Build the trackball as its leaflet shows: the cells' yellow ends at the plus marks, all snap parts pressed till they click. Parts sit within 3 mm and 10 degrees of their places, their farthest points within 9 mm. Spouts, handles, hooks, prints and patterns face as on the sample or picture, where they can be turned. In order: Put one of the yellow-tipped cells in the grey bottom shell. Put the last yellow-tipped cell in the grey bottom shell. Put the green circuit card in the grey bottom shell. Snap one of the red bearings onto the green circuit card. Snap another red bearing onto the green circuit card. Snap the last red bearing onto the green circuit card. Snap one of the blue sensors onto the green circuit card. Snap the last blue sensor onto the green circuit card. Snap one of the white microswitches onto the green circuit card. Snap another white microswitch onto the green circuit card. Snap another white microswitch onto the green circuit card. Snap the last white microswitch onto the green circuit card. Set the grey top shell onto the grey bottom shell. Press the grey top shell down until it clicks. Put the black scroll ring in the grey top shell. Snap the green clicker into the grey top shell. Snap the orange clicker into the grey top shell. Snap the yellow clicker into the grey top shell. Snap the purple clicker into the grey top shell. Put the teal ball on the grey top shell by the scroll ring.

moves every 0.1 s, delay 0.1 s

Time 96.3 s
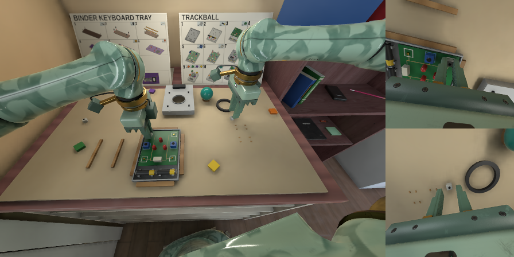C551 R537588327500600499485501599028e603525300 L465588306500600501498499600012e402542271 E484551

R500510499
R501505499
hold
hold
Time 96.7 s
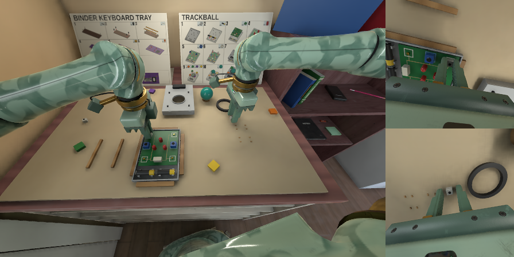C551 R537591327500600499485501599028e603527301 L465588306500600501498499600012e402542271 E484551

R500500499500500500472 L500500500500500500510
L500500500500500500506
hold
R500499500
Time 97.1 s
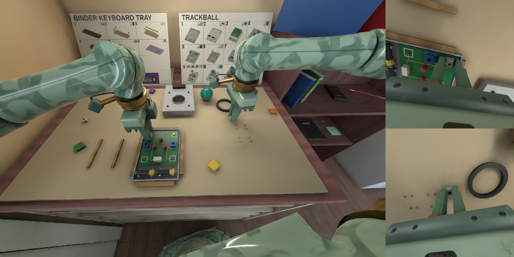C551 R537591327500600499485501599012e603527301 L465588306500600501498499600018e402542271 E484551

hold
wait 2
R500496499 L500496499
R499492499 L500491499
R494485497 L500484500e501492501
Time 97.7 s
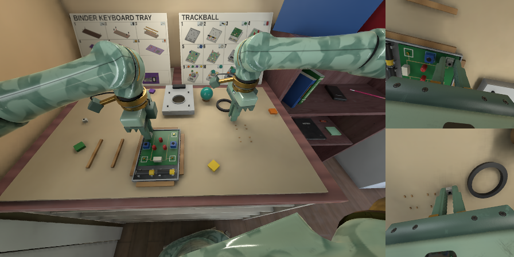C551 R537590327500600499485501599012e603526301 L465587306500600501498499600018e402541271 E484551

R486480494500501500500 L500479504500501500509
R472483489500502500500 L497483514500505500500
R460490484500503500500 L493489527500509500500
R453496481499503500500 L490495540500513499500
